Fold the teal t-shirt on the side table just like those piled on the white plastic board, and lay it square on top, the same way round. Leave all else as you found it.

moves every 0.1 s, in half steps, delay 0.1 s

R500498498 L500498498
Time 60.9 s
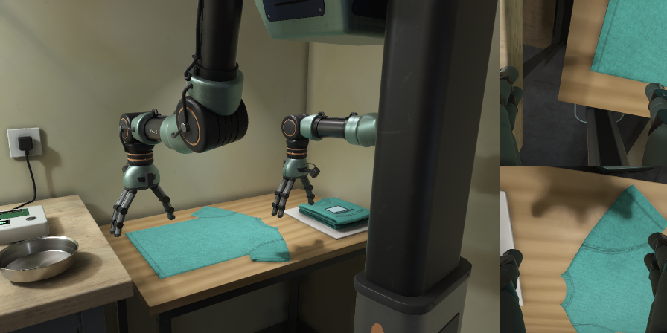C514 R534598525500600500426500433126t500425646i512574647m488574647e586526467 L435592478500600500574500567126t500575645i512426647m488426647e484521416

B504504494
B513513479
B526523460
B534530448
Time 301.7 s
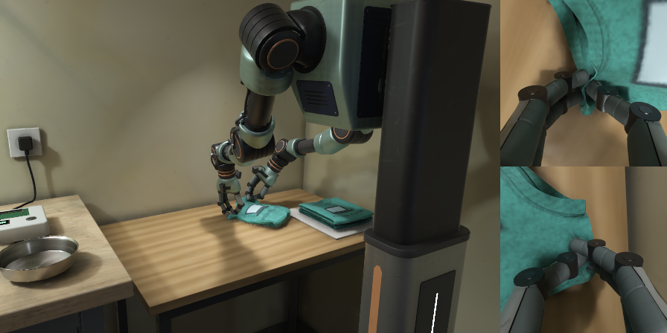C514 R501620612443582509453458577000t500498644i512494643m488507648e578543546 L485625582511597520586501449000t500510646i512498647m488494646e502545497

Li500524486
hold
Lt500473483
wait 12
R500498496 L496496500502504500500
R499498494 L490492503504508500500
R497498494 L483488508508512503500
R497496494500500502500 L481486510508514503500
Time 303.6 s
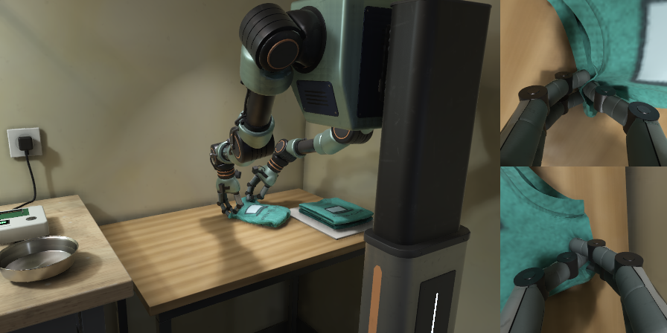C514 R501621611443582509453458577000t500498644i512494643m488507648e577543546 L484624583511597521584502446000t500508645i512498647m488495646e501545497

R497494494 L479484510509516505500
R497496494 L477484509511518505500
R495496493500498502500 L475486511514520504500
R495496493 L472486513516520504500
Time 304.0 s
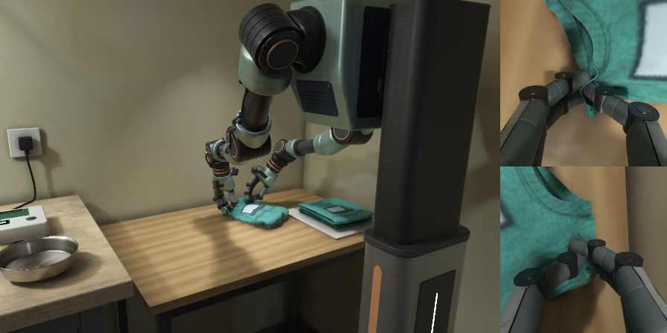C514 R500621611442581509453458577000t500498644i512494643m488507648e577543545 L480622585511596526578508438000t500508645i512499647m488495646e499545497

R495496491 L472490513518520504500
R495496491 L475492511518522504500
R495496491 L475494511518522504500
R495496491498500502500 L473494511517522506500
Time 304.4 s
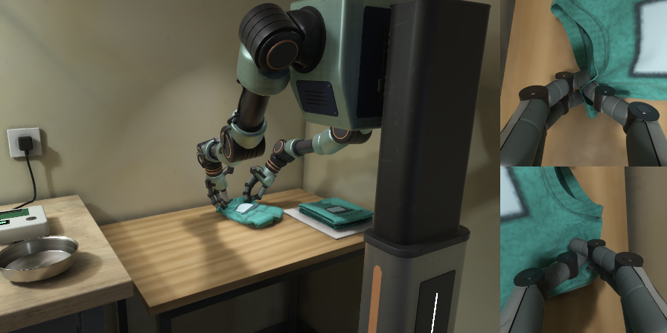C514 R498620610442581509453458577000t500498644i512494643m488507648e577543545 L473620589513592536566519427000t500508645i512499647m488495646e494544496

R495496493 L475498509517520506500
R497496494 L477498509518520504500
R499496494 L479500508516518504500
R499496492500498500500 L479498508514516504500
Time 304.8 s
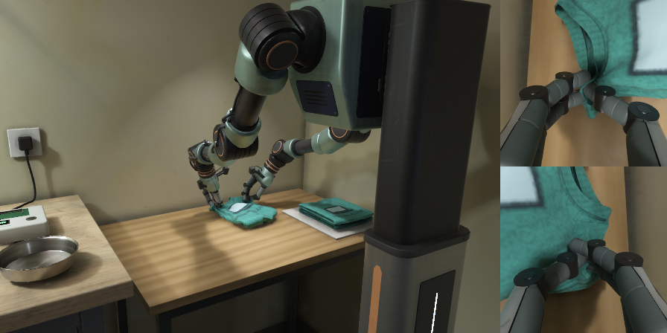C514 R497620609441580508453458578000t500498644i512494643m488507648e576542545 L468620591516588545554530422000t500508645i512499647m488495645e490543496

R499496494 L483498506512514503500
R498496496500500502500 L487498505510512501500
hold
hold
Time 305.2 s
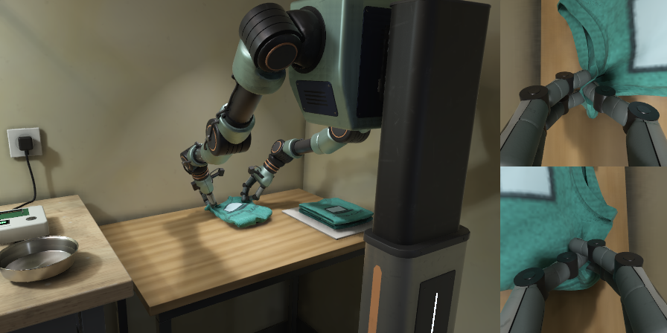C514 R496620608440580507453458577000t500498644i512494643m488507648e576542545 L465620593519585550546537419000t500507645i512499647m488495645e486540497

R502496496
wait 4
L502496496
hold
hold
L502496496
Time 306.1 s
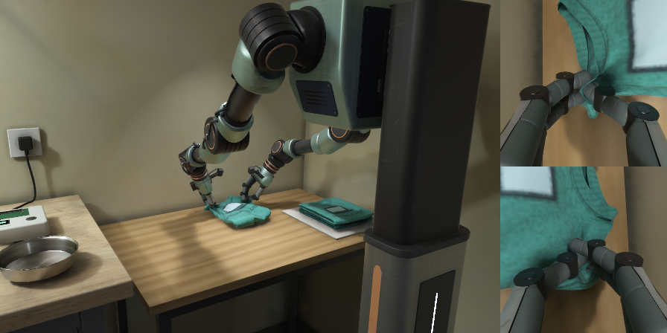C514 R496620608440580507453458577000t500498644i512494643m488507648e576542545 L465620593519585550546537419000t500507644i512500647m488496645e486540497

hold
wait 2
R507480493 L505480493
R509462489498498502500 L508462487502502498500
R512450485496498502500 L512448479503502494500
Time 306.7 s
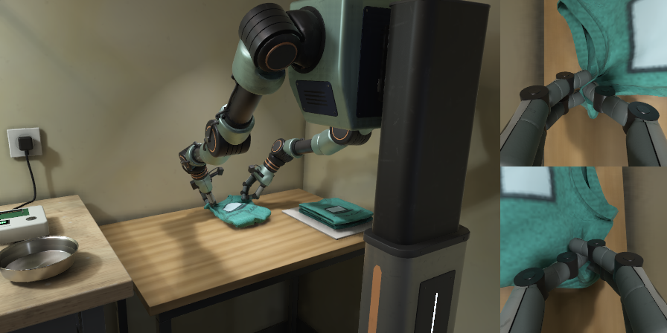C514 R497617607440580506453458578000t500498644i512494643m488507648e577545542 L465617592519584550546537419000t500507644i512500647m488496645e488544494

R514444485494498501500 L513444477503500492500
R516440482494498501500 L515440478501500492500
R518438480494498503500 L517438476501500492500
R519436476492496503500t500512493i500495497m500485493 L519434472501502492500
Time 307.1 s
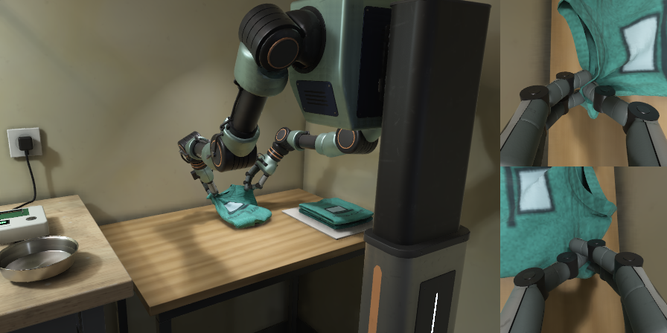C514 R500605604439579502452461579000t500498644i512494643m488507648e580550537 L468605588524583551548536420000t500507644i512500646m488496645e491550487

R521434472492496503500t500515492i500493496m500483492 L522436468503502492500
R524434468492498503500t500517490i500491495m500481491 L524436463501502490500
R526442463490498501500t500520488i500489494m500479489 L527442457499500488500
R529446457488498501500t500522486i500488493m500477488 L529446453497502488500
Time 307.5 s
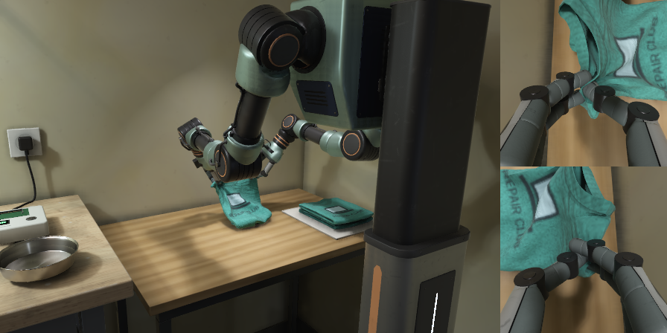C514 R505592598438578496451465580000t500498644i512493643m488507648e583554532 L473592581529581551550533420000t500507644i512500646m488496645e494555481

R531452453488498501500t500524484i500486491m500475486 L532452449495502487500
R534460448488498501500 L534458446495502487500
R534464446488496499500 L537464442495502487500
R537468442488496499500 L537470440495504489500
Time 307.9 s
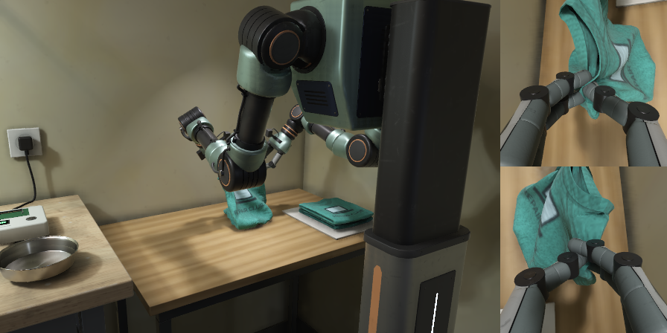C514 R510585589438578490451471582000t500498644i512493643m488507648e586557529 L479585571536579549551527419000t500507644i512500646m488496645e496558476

R537470442488498501500 L537472438495504489500
R535476444488498501500 L537476440497502490500
R532480445488498501500 L535480442497502490500
R532482447490498499500t500521486i500488492m500477487 L532482445497502490500
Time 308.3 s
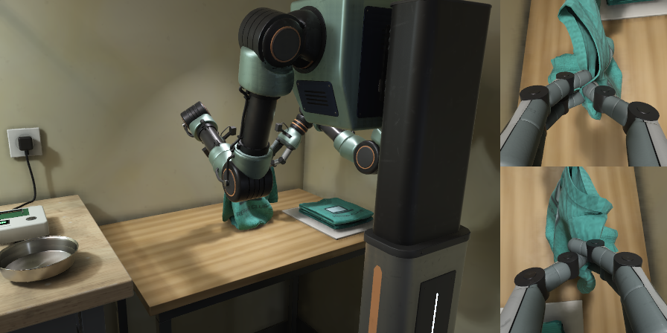C514 R518579577438577483449478583000t500499644i512493643m488507648e590560522 L487579559542578547552522417000t500507644i512500646m488496645e499562468

R530484451490498499500t500517490i500492495m500481490 L530484451497502492500
R525486457492498499500t500511494i500497498m500485493 L527488457497502492500
R522490464494498499500t500510495i500497499m500486494 L524490465497502494500
R515494478496500502500 L515494478
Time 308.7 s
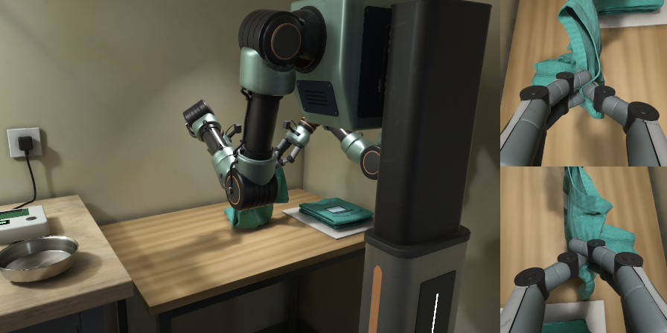C514 R524576568439576478448483584000t500498644i512494643m488507648e593562517 L493577550547576545552517416000t500507644i512500646m488496645e501564461

Ri500496498 L505496491
L500498498500500498500
hold
hold
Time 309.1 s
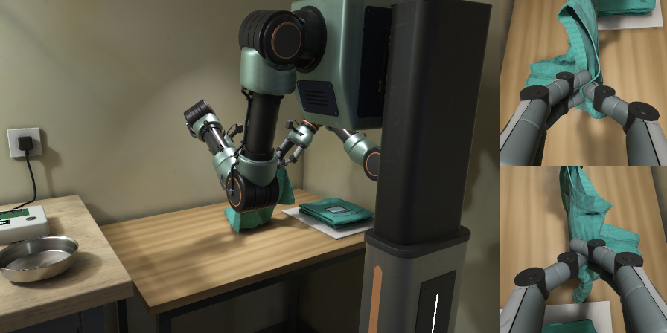C514 R525576566438575477449484584000t500498644i512494644m488507648e595563515 L494576548549576544552516416000t500507644i512500647m488496645e502564459

hold
hold
hold
hold
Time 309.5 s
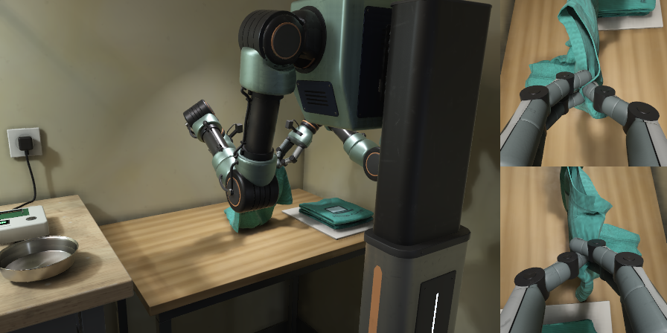C514 R525576566439575477449484584000t500498644i512494644m488507648e595563515 L494576548549576544552516416000t500507644i512500647m488496645e502564459

L500500500
hold
hold
hold
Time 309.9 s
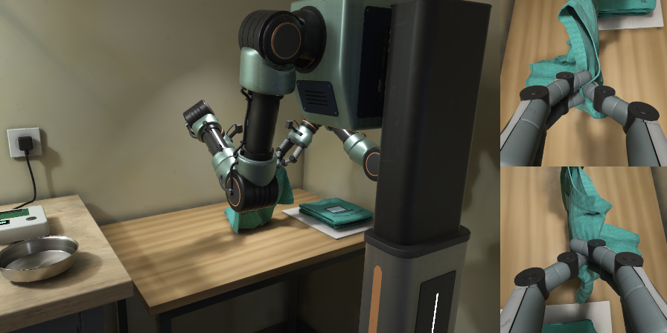C514 R525576566439575477449484584000t500498644i512494644m488507648e595563515 L494576548549576544552516416000t500507644i512500647m488496645e502564459

hold
hold
hold
L502498498
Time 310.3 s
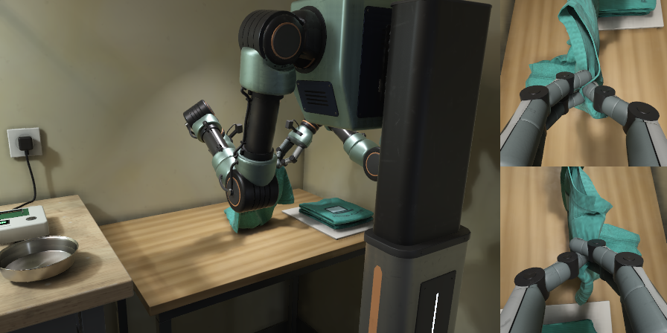C514 R525576566439575477449484584000t500498644i512494644m488507648e595563515 L494576548549576544552516416000t500507644i512500647m488496645e502564459

hold
hold
hold
hold
hold
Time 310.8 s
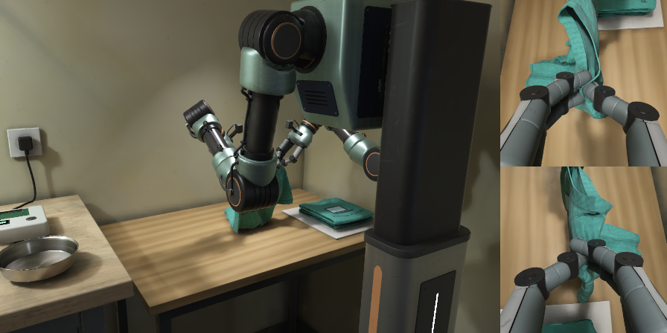C514 R525576566439575477449484584000t500498644i512494644m488507648e595563515 L494576548549576544552516416000t500507644i512500647m488496645e502564459

hold
hold
hold
R508502485 L508504485
R517510472498500498500 L518510470498500500500
